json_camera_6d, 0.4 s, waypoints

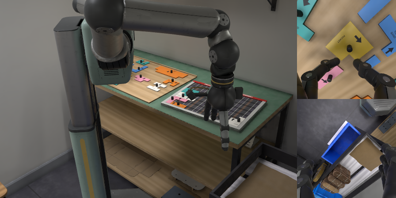R 205 88 932, 5 88 48, -3 -48 88, 126, tips 0 -75 145, 23 74 147, 0 74 147, -23 74 147. L -139 -209 2072, 6 88 47, 5 -48 88, 25, tips 0 22 145, 23 -103 129, 0 -20 146, -23 -102 129. Base. Camera 873, -5 -88 -48
{"right": {"position": [0.205, 0.088, 0.932], "rotation": [-0.998, 0.057, -0.002, -0.029, -0.479, 0.877], "gripper": 0.126, "thumb": [0.000, -0.075, 0.145], "index": [0.023, 0.074, 0.147], "middle": [0.000, 0.074, 0.147], "ring": [-0.023, 0.074, 0.147]}, "left": {"position": [-0.139, -0.209, 2.072], "rotation": [-0.997, 0.025, 0.075, 0.054, -0.476, 0.878], "gripper": 0.025, "thumb": [0.000, 0.022, 0.145], "index": [0.023, -0.103, 0.129], "middle": [0.000, -0.020, 0.146], "ring": [-0.023, -0.102, 0.129]}, "base": [0.000, 0.000, 0.000]}

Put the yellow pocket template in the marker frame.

{"right": {"position": [0.206, 0.088, 0.933], "rotation": [-0.998, 0.056, -0.003, -0.030, -0.480, 0.877], "gripper": 0.126, "thumb": [0.000, -0.075, 0.145], "index": [0.023, 0.074, 0.147], "middle": [0.000, 0.074, 0.147], "ring": [-0.023, 0.074, 0.147]}, "left": {"position": [-0.150, -0.203, 2.083], "rotation": [-0.996, 0.010, 0.087, 0.071, -0.482, 0.873], "gripper": 0.025, "thumb": [0.000, 0.022, 0.144], "index": [0.023, -0.102, 0.129], "middle": [0.000, -0.020, 0.147], "ring": [-0.023, -0.102, 0.130]}, "base": [0.000, 0.000, 0.000]}
